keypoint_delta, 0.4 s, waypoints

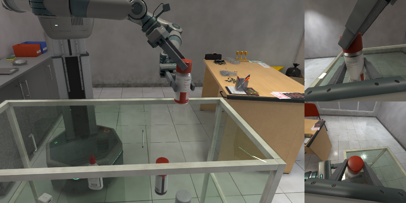R 126 194 760, 69 71 -14, -20 1 -98, 60. L 132 283 744, 21 21 -96, -98 0 -22, 61. Camera 1233, 1 42 91, 100 -2 0

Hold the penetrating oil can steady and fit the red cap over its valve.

R500510501503499513497498486 L500500500520499505481499496
